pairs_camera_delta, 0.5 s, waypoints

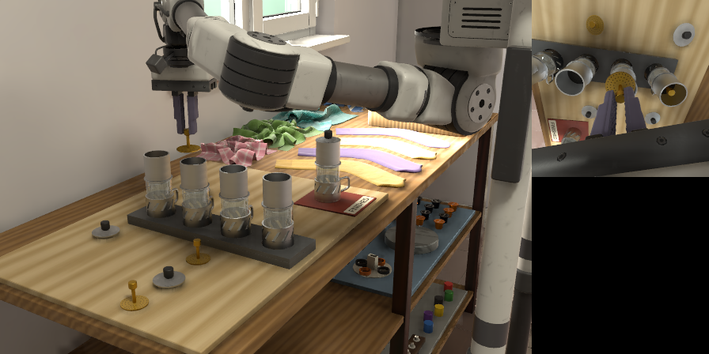R -149 -95 1182, 2 94 33, -98 -6 21, 12. Base. Camera 540, -2 -94 -33

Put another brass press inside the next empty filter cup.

position x=+5 y=+25 z=+32 rotation rx=-0.1 ry=+0.0 rz=+0.0 grip=-4 | base forward=+0 left=+0 turn_left=+0.0
